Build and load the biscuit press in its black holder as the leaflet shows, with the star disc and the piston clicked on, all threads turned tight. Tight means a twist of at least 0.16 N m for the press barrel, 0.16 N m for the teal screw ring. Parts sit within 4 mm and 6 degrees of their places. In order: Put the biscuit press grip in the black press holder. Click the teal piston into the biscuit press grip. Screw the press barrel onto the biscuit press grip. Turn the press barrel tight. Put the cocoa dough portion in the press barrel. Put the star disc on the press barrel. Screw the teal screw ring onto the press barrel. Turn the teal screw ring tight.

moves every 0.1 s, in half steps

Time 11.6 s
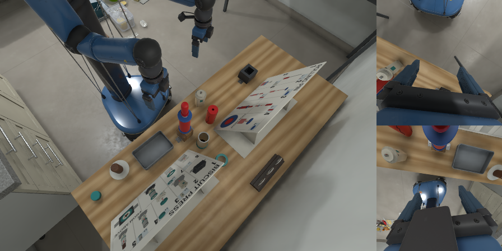C569 R476659341500600500455500411094e410626378 L518673415500600500545500589094e459625467

hold
R491506495500502500500
R476518485500508500460
R459530475500512500460
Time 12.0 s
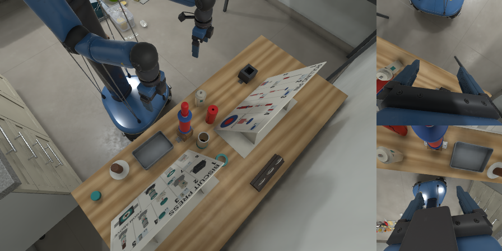C569 R473662339500600500452500412077e408626378 L518673415500600500545500589094e459625467

R445538467500516500468
R447538468500518500500
R457532475500514500500
R474520485500508500500
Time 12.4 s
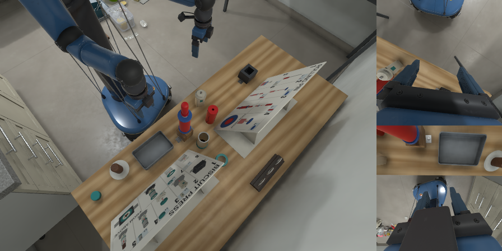C569 R462670332500600500442501418052e401628380 L518673415500600500545500589094e459625467

R491508495
hold
hold
hold
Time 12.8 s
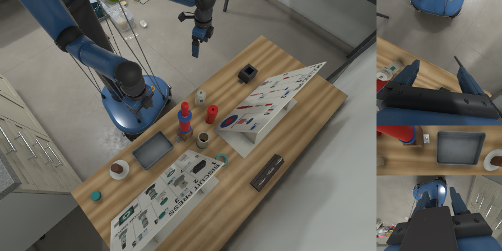C569 R462670332500600500442500419052e400628381 L518673415500600500545500589094e459625467

B501500499
B504501496
B509502492
R502500498 B513503489
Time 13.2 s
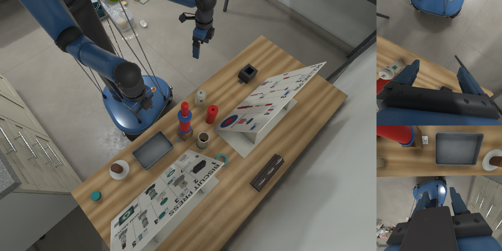C569 R462670330501600500440500420052e401628380 L520672412500600500546500589094e461625466

B517503485
B521504481
B525505479
B528506476
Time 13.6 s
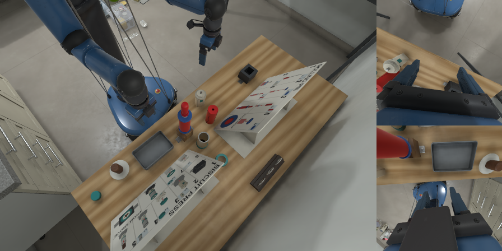C569 R465670324500600500436500423052e407628377 L528673402500600500551500586094e471625460

B530506473
B532506471
B534506470
B536506469
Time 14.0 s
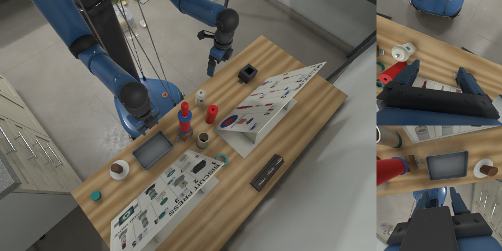C569 R468670313500600500429500430052e415628372 L537673386500600500559500581094e486625449

B537507468
B537507467
B536506467
B536506468
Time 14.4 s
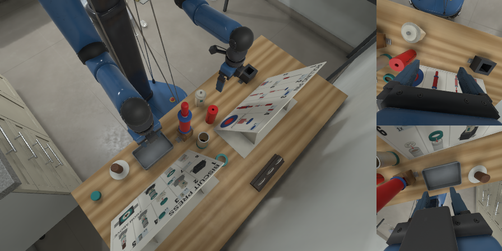C569 R470670302500600500422500437052e423628366 L546673366500600500567500574094e501625435

B534507470
B532506471
B531506473
B528506475
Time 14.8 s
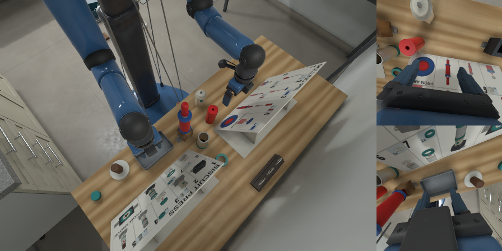C569 R471670291500600500417500444052e430628359 L553673349500600500573500568094e514625421

B525505478
B521504481
B518503484
B514503488
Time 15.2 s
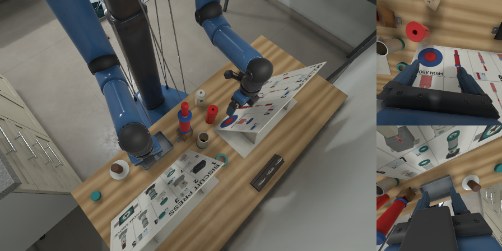C569 R471670285500600500414500449052e434628355 L556673338500600500577500564094e522625411

B509502492
B505501495
hold
hold
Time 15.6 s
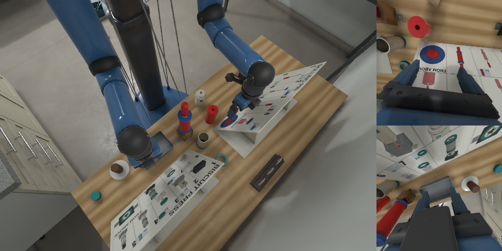C569 R471670283500600500413500450052e435628353 L556673335500600500578500563094e524625408

hold
hold
hold
hold
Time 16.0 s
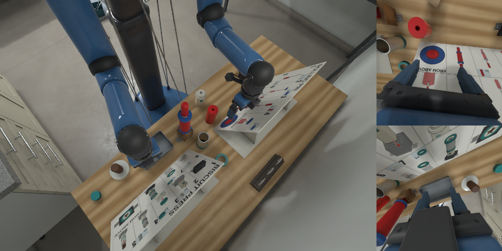C569 R471670284500600500413500450052e435628353 L556673336500600500578500563094e524625408

R477508489500512500500 L476496517500490500500
R450516476500526500500 L449492536500480500474
R426522465500536500500 L423488553500474500500
R408528457500544500500 L406486565500470500500
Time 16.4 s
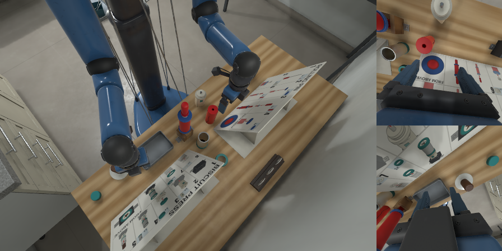C569 R458674277500600500405501470052e434628352 L544671344500600500567500575094e519627416

R403534452500548500500 L401490569500470500500
R401536450500548502500 L404496567500472500500
R401536450498546502500 L417506559502476502500
R403538448498546502500 L434516549502482502500
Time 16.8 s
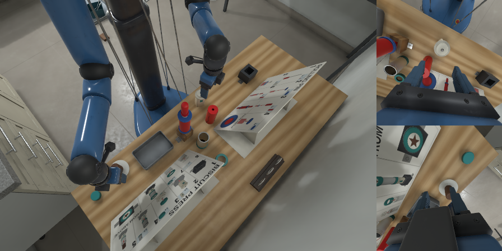C569 R436683267501600500400501506052e431627347 L524671358501600500550500586068e512629434

R405540451500544502500 L456524531502486502500
R405542453500542502500 L476528517500488502500
R413546456500538502500 L489518509
R428546461498532502500 L496506502500498500500
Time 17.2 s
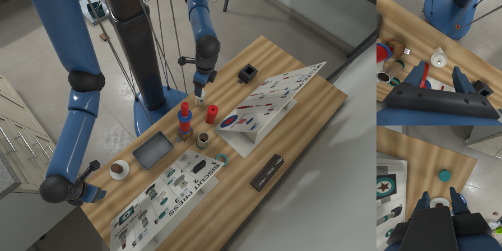C569 R416693256500600501407500536052e426624336 L519675362500600500544500590068e512629441

R453542474498522502500
R473534487500514500500
R489518495
hold
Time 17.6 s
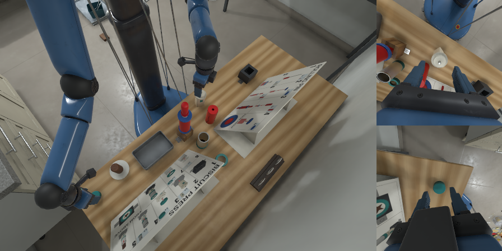C569 R411699254501600501410500544052e423621330 L519675362500600500544500590068e512629441

R500500500498500502500
hold
hold
L498518500
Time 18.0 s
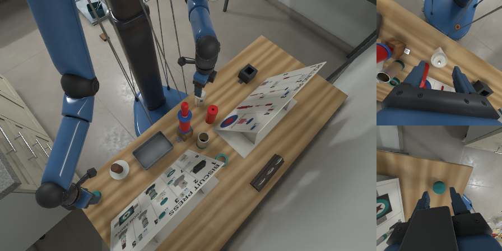C569 R411699254500600500410500544052e423622331 L519676362500600500544500590068e512629441

L498540500
L500550502
L500550502
L500546502
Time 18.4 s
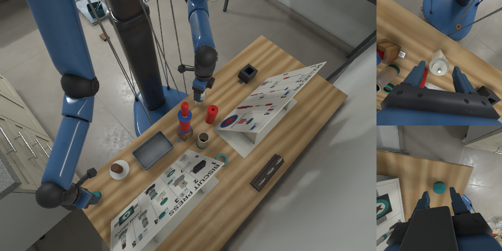C569 R411699254500600500410500544052e423622331 L519687362500600500544500590068e512629442

L500538500
L500520500
hold
L500500500
hold
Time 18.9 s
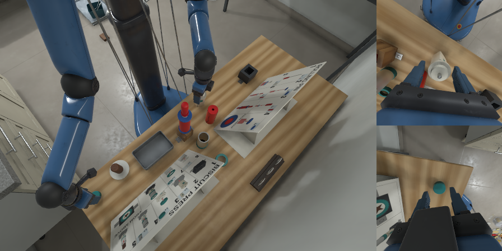C569 R411699254500600500410500544052e423622331 L519691362500600500544500590068e512629442

L500496500
L500476500
L500458502
L500458500500506502500
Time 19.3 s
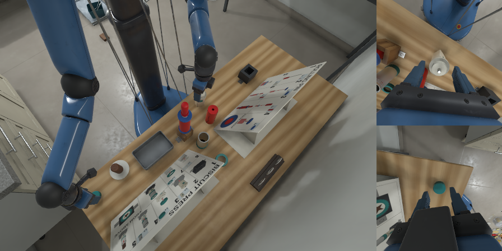C569 R411699254500600500410500544052e423622331 L519685362500600500545500589068e512629442

L500468500500512502500
L500480500500522500500
L500488500502534500500
L500486500500552500500
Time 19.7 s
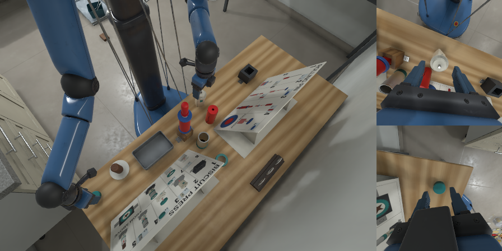C569 R411699254500600500410500544052e423622331 L519680362499600500563500577068e512629441

L500480500500568500500
L500478500500576500500
L500480500500576500500
L502486502500560500500
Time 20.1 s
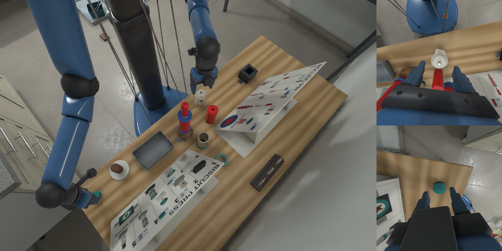C569 R411699254500600500410500544052e423622331 L519676362499600500595500532068e512629441

L502490500500538500500
L500496500500518500500
L500498500500506500500
hold
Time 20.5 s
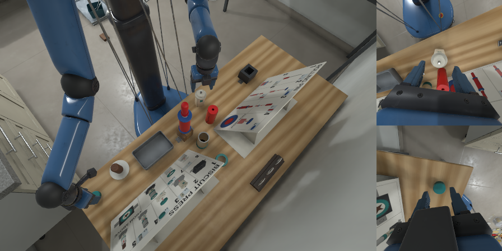C569 R411699254500600500410500544052e423622331 L519675362499600500598501519068e512629441

hold
L500520500
L500542500
L500552502
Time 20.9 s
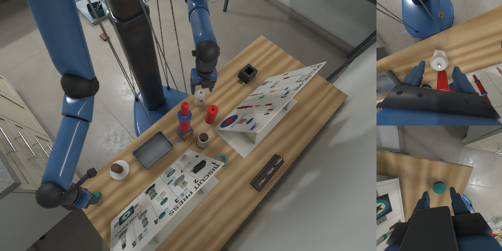C569 R411699254500600500410500544052e423622331 L519681362499600500598501520068e512629441

L500550502
L500546500
L500538500
L500522500
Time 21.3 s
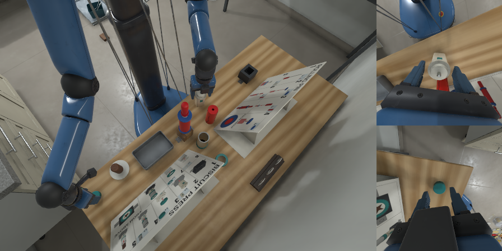C569 R411699254500600500410500544052e423622331 L519691362499600500598501520068e512629441

hold
hold
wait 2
L500498500500500498477
hold
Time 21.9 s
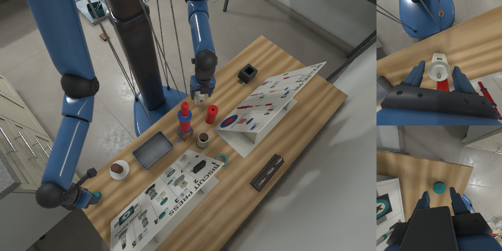C569 R411699254500600500410500544052e423622331 L519691362500600500598500520068e512629442

L498500500500500500500
hold
hold
hold
L500498502500500500492
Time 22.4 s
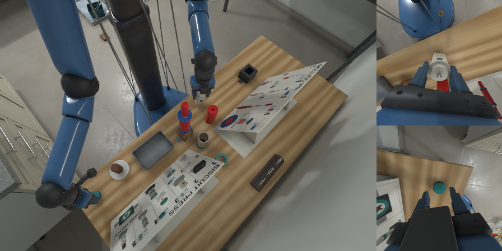C569 R411699254500600500410500544052e423622331 L519691362500600500598500520051e512629441

L502484502
L508468503
L522462515500498500500
L543462529500494500500
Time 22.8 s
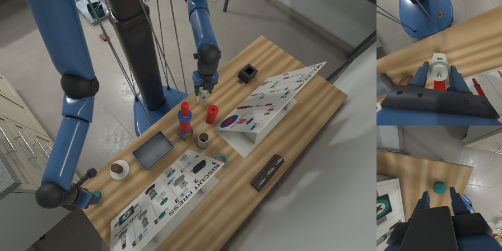C569 R411699253500600500410500544052e423622331 L523684364500600500598500521051e511629443

L569462544500488500500
L592462559500482500500
L601464566500476500500
L604468571500472498500
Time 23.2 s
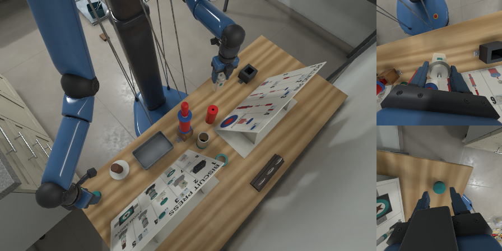C569 R411699254500600500410500544052e423622331 L543676378499600499593502536051e506628447

L607472569502472498500
L609476569502472498500
L611480569502472498500
L607486569502476498500
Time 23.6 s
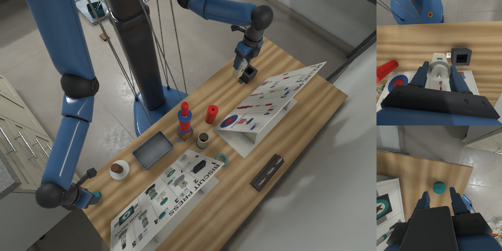C569 R411699254500600500410500544052e423622331 L567672393499600499584502554051e503628441

L595496562502482498500
L579504552502486498500
L554512537
L530518520500498498500
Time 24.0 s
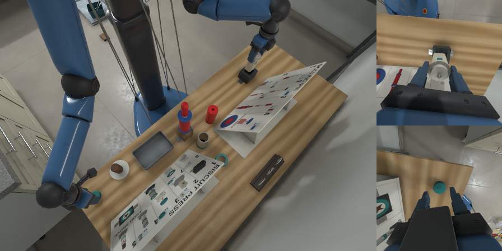C569 R411699254500600500410500544052e423622331 L581674403499600500579501561051e510629435

L513512508
hold
hold
hold
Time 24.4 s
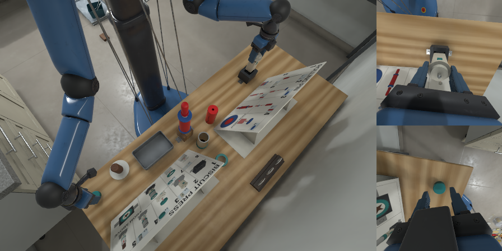C569 R411699254500600500410500544052e423622331 L582675403500600500579500561051e510629435

R502522502 L500514498
R502544502 L500530498500498500500
R500548502 L500540500
R500540500 L500542500
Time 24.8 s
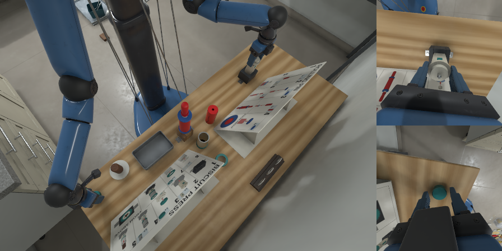C569 R411708254500600500410500544052e423621328 L583682403499600500579500562051e510629435

R500524500 L500540500
L500534500
L500520502
hold
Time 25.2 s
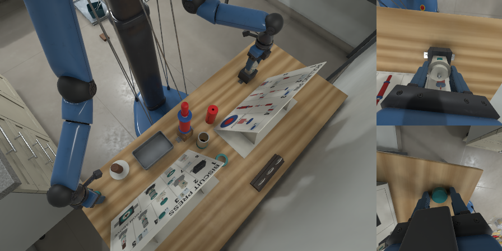C569 R411710254500600500410500544052e423620327 L582688403500600500579500562051e509629435

hold
hold
L502500500500500500500
hold
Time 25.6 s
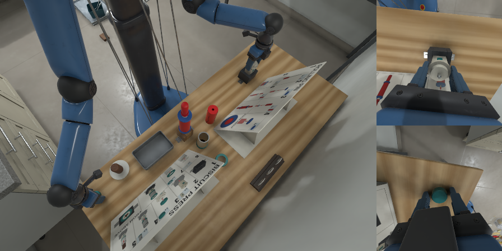C569 R411710254500600500410500544052e423620327 L582688403500600500579500562051e509629435

R500498500
hold
L500498500
hold
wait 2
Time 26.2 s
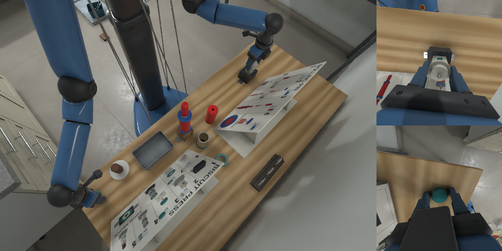C569 R411710254500600500410500544052e423620327 L582688403500600500579500562051e509629435

R500500500500500500460 L500498500500500500513
R500500500500500500460 L500500500
R500500500500500500460
hold
R500500500500500500461
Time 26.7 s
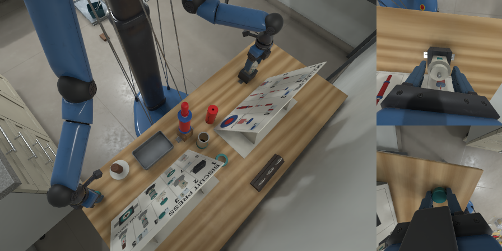C569 R411710254500600500410500544036e423620327 L582688403500600500579500562064e509629435

hold
hold
L500484500
L498462500
L495450491502496500500
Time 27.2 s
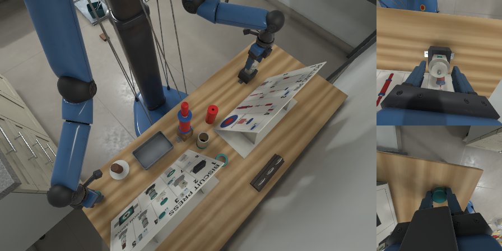C569 R411710254500600500410500544036e423620327 L582684403500600500579500562064e509629435

L488450479504488498500
L475456455502476496500
L458464427500464498500
L443474405498454500500
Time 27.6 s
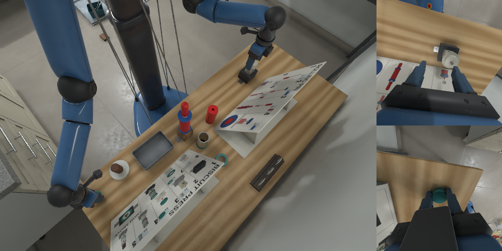C569 R411710254500600500410500544036e423620327 L577674393502600502566498575064e510629435

L434486392496448500500
L431494387496446502500
L431498387493446505500
L431498385495446505500
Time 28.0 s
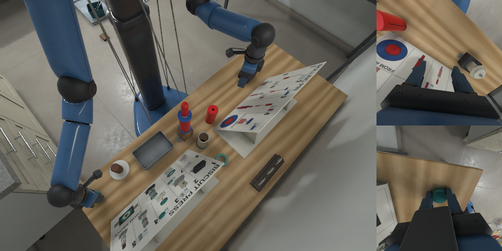C569 R411710254500600500410500544036e423620327 L562672369501600500531500595064e514629432

L429500385497446508500
L429500387499448510500
L429498387503448510500
L426500389509452511500
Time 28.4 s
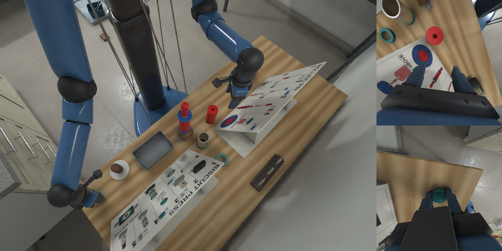C569 R411710254500600500410500544036e423620327 L546671344496600500491499600064e519627416

L424504388511458511500
L426512393507472505500
L426524397502490498500
L430530413495506491500
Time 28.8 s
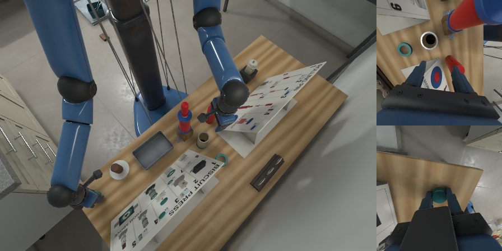C569 R411710254500600500410500544036e423620327 L529675320492600506471492595064e519620395

L441528435489518487500
L464520462489518489500
R500498502 L486510484
hold
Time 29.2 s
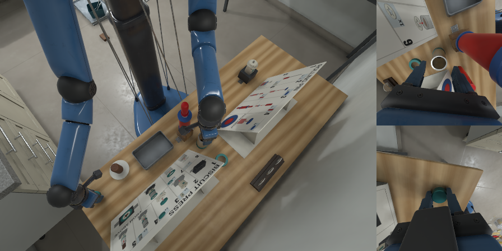C569 R411710254500600500410500544036e423620327 L521679310500600501480499598064e515618390

hold
hold
R500500500
L500506500
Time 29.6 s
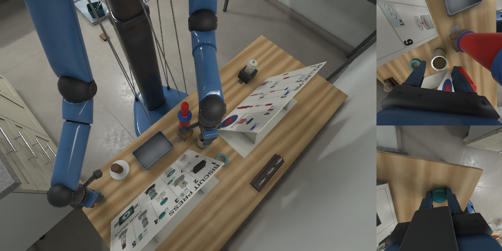C569 R411710254500600500410500544036e423620327 L521679310500600500480500598064e515618390

L500530502
L502552502498502500500
L502564502
L500566500
